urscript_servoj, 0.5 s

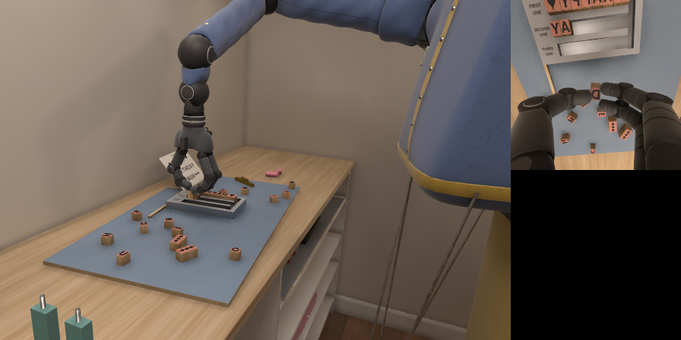R joints 103 25 -121 110 -62 3 7, 689 -72 102, 0 1 -100, -97 25 0, 10, tips 0 -18 159, 15 15 160, -15 15 160. Torso joints 802. Base. Camera 328 868 455, 19 -94 -28, -98 -21 5
servoj([1.8017, 0.4322, -2.1085, 1.9231, -1.0799, 0.0470, 0.1262])
rq_move(237)
set_thumb([0.000, -0.018, 0.159])
set_index([0.015, 0.015, 0.160])
set_middle([-0.015, 0.015, 0.160])
set_torso([0.802])
set_base([0.000, 0.000, 0.0000])

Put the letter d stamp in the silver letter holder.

servoj([1.8231, 0.5796, -2.2048, 1.9262, -1.0386, 0.0281, -0.1996])
rq_move(255)
set_thumb([0.000, -0.014, 0.157])
set_index([0.015, 0.013, 0.159])
set_middle([-0.015, 0.013, 0.159])
